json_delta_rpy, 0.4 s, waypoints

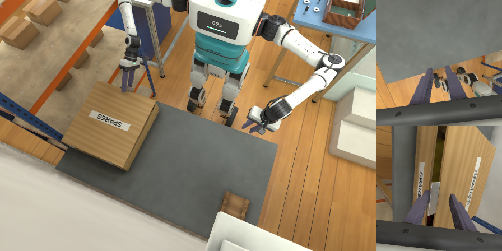R 496 -372 932, 67 4 -74, 74 4 67, 48. L 474 319 1013, -1 -26 -97, 0 -97 26, 30. Base. Camera 962 261 1983, -36 -19 -91, -44 90 -2

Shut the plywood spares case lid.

{"right": {"position": {"x": -1.0, "y": 0.2, "z": -10.9}, "rotation": {"roll": -0.4, "pitch": 0.6, "yaw": 0.5}, "grip": 0.37}}
